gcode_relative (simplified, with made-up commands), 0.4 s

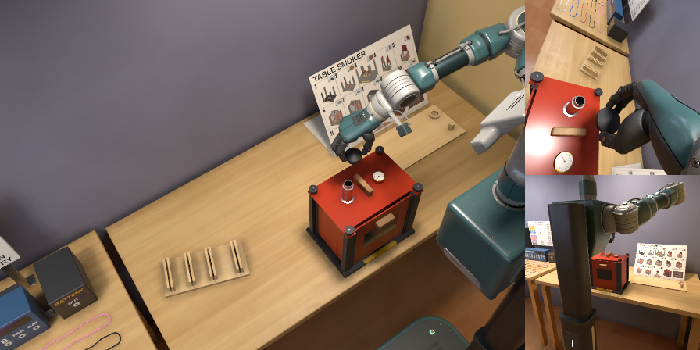R 440 72 355, 0 0 -100, 40 92 0, 39, tips 15 20 124, 24 74 126, 6 74 125, -10 43 56, -22 41 51. Base. Camera -213 666 1477, 53 -26 -81, -54 -84 -9

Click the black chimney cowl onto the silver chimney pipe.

G91 G1 X-33.2 Y38.9 Z-8.8 A0.0 B0.0 C0.0 S23.6
M100 (index) 0.7 1.1 0.1
M100 (middle) 0.0 0.0 1.0
